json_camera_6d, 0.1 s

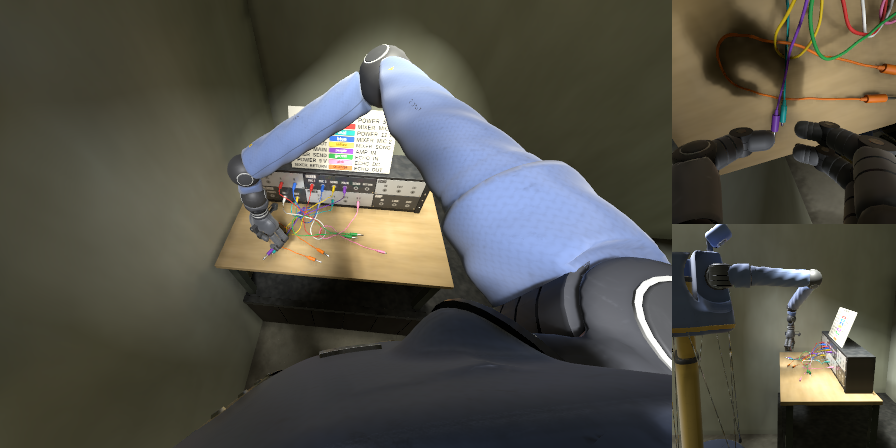R -264 74 909, -2 62 79, 88 38 -28, 21, tips 0 -23 158, 15 21 160, -15 22 160. Head -19 53. Camera 854, 1 -60 -80
{"arm": {"position": [-0.264, 0.074, 0.909], "rotation": [0.474, -0.685, 0.553, 0.880, 0.384, -0.278], "gripper": 0.021, "thumb": [0.000, -0.023, 0.158], "index": [0.015, 0.021, 0.160], "middle": [-0.015, 0.022, 0.160]}, "head": [-0.330, 0.925]}

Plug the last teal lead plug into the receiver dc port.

{"arm": {"position": [-0.261, 0.077, 0.916], "rotation": [0.496, -0.672, 0.550, 0.867, 0.418, -0.271], "gripper": 0.022, "thumb": [0.000, -0.023, 0.158], "index": [0.015, 0.021, 0.160], "middle": [-0.015, 0.021, 0.160]}, "head": [-0.328, 0.923]}
